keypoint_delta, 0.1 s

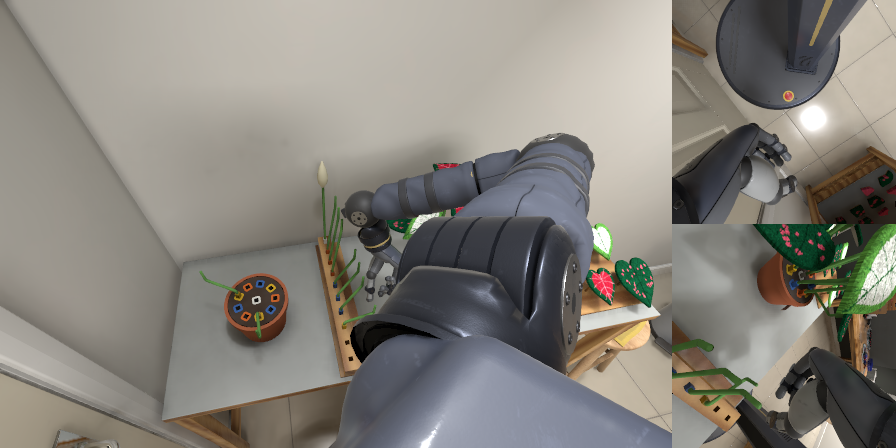R 108 653 359, -18 80 -58, 91 36 21, 9, tips 15 13 124, 19 41 115, 5 34 96, -9 33 67, -20 34 63. L -52 1042 -416, 22 59 -78, 9 -80 -59, 21, tips 15 -29 124, 21 -64 125, 4 -65 125, -12 -65 122, -28 -67 109. Base. Head -56 49. Camera 1636, 0 75 66, 100 0 0

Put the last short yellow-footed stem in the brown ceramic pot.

R504517499497502505489499500t500500500i500500500m500500500r499500500l501500500 L500500500500496497500504503t500500500i500500500m500500501l500500500 B500500500
